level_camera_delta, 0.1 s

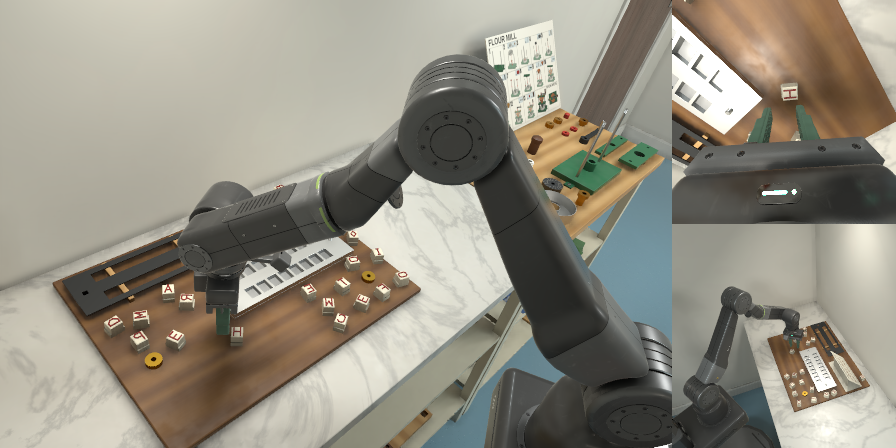R -89 708 591, 0 100 0, 10 0 -100, 34. Base. Camera 1588, 9 63 77, 99 -14 0

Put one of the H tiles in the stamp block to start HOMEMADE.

R502500500 B500500500
